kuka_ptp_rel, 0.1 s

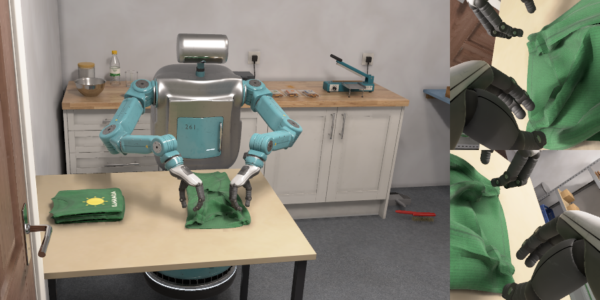R joints 77 27 -58 78 61 -60 -9, 677 -118 64, 18 -3 -98, 68 73 10, 35, tips 15 22 125, 21 72 126, 4 72 125. L joints 83 18 -64 69 65 -61 -21, 674 63 54, 20 11 -97, -50 87 0, 29, tips 15 -25 124, 22 -69 126, 4 -69 126. Torso joints 205. Base. Camera 2232 -377 856, -91 22 -35, 21 98 5

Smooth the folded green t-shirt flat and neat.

R: PTP_REL {A1 0.02, A2 0.40, A3 0.18, A4 0.02, A5 0.54, A6 -0.06, A7 -0.61}
R: GRIP(35.1)
L: PTP_REL {A1 0.35, A2 -0.79, A3 -0.19, A4 -0.73, A5 0.31, A6 -0.15, A7 0.98}
